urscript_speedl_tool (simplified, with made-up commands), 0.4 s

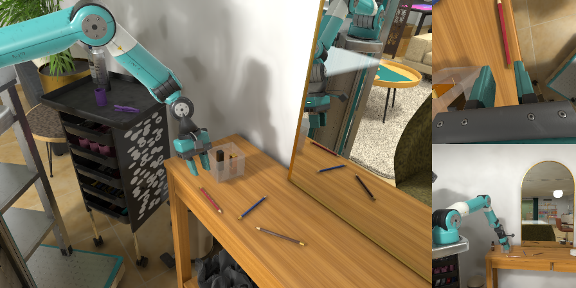R -47 602 785, 26 92 -28, -86 9 -51, 30. Camera 688, 0 55 84, 100 0 0

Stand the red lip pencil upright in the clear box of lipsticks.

speedl(in_tool([-0.013, 0.006, 0.057, -0.01, 0.00, 0.01]), a=5)
rq_move(174)
